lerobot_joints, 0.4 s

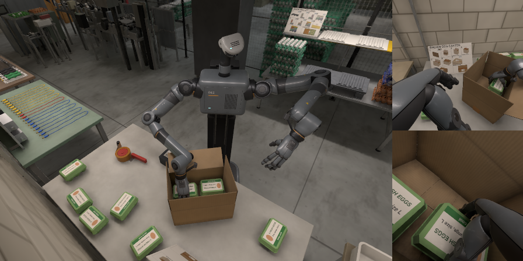R joints 29 54 -57 107 38 -61 46, 528 -184 73, -24 -6 -97, 94 23 -25, 91, tips 17 -11 122, 28 96 125, 6 96 125, -17 96 121. L joints 38 107 -28 125 129 -50 23, 479 228 409, -28 -47 -84, -94 32 14, 96, tips 17 13 122, 29 -105 124, 6 -107 125, -18 -107 121. Torso joints 745. Base. Camera 1135 -10 1154, -72 -11 -68, -12 99 -4
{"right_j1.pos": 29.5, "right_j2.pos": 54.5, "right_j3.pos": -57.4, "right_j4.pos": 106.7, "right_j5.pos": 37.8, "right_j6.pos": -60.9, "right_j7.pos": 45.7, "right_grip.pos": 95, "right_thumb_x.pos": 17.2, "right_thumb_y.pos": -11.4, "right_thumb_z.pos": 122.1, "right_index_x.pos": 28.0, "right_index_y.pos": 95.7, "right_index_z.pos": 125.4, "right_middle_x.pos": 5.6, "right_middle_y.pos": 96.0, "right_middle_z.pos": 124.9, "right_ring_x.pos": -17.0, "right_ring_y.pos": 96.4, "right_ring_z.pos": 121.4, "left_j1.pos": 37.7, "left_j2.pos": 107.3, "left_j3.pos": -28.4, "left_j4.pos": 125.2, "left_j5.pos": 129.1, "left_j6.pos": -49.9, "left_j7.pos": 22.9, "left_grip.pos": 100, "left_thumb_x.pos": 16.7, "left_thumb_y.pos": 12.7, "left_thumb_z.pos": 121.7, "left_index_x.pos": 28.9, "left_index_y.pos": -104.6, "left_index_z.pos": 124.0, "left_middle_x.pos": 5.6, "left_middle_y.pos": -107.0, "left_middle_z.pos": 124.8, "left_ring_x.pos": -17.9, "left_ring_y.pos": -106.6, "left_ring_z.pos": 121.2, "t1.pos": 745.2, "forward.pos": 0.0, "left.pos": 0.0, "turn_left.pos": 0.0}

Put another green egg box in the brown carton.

{"right_j1.pos": 28.6, "right_j2.pos": 52.8, "right_j3.pos": -58.4, "right_j4.pos": 103.9, "right_j5.pos": 35.9, "right_j6.pos": -58.8, "right_j7.pos": 45.6, "right_grip.pos": 75, "right_thumb_x.pos": 17.2, "right_thumb_y.pos": -3.9, "right_thumb_z.pos": 124.1, "right_index_x.pos": 28.5, "right_index_y.pos": 89.6, "right_index_z.pos": 125.8, "right_middle_x.pos": 5.6, "right_middle_y.pos": 93.0, "right_middle_z.pos": 124.9, "right_ring_x.pos": -18.0, "right_ring_y.pos": 95.4, "right_ring_z.pos": 121.8, "left_j1.pos": 37.7, "left_j2.pos": 107.2, "left_j3.pos": -28.5, "left_j4.pos": 125.1, "left_j5.pos": 128.9, "left_j6.pos": -49.9, "left_j7.pos": 22.9, "left_grip.pos": 100, "left_thumb_x.pos": 16.7, "left_thumb_y.pos": 13.1, "left_thumb_z.pos": 122.5, "left_index_x.pos": 29.5, "left_index_y.pos": -106.5, "left_index_z.pos": 123.8, "left_middle_x.pos": 5.6, "left_middle_y.pos": -107.2, "left_middle_z.pos": 124.8, "left_ring_x.pos": -17.6, "left_ring_y.pos": -106.6, "left_ring_z.pos": 121.2, "t1.pos": 745.3, "forward.pos": -0.1, "left.pos": 0.0, "turn_left.pos": 0.0}
